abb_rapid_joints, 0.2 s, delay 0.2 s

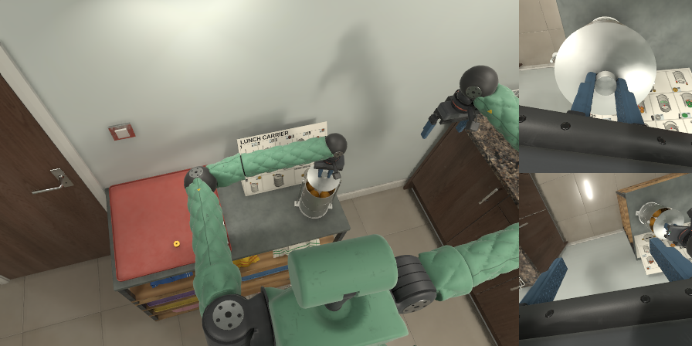R joints 169 83 -132 122 -62 116 -138, 473 -510 695, 0 0 -100, 0 100 0, 110. L joints 73 5 -81 101 74 -100 76, 609 -246 295, 0 0 -100, 29 96 0, 27. Torso joints 885. Base. Camera -71 227 1611, 49 -14 -86, -23 -97 3
T_ROB_R: MoveAbsJ [169.2,82.7,-132.1,122.2,-62.5,115.8,-137.7], vmax, fine, tool0;
T_ROB_R: g_MoveTo 110.0;
T_ROB_L: MoveAbsJ [73.3,5.2,-81.5,101.0,74.3,-99.5,76.5], vmax, fine, tool0;
T_ROB_L: g_MoveTo 26.7;
Set_torso [884.8];
Set_base [0.0,0.0,0.0];

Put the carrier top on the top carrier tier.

T_ROB_L: MoveAbsJ [71.5,5.5,-83.1,100.3,72.1,-97.8,75.7], vmax, fine, tool0;
T_ROB_L: g_MoveTo 16.7;
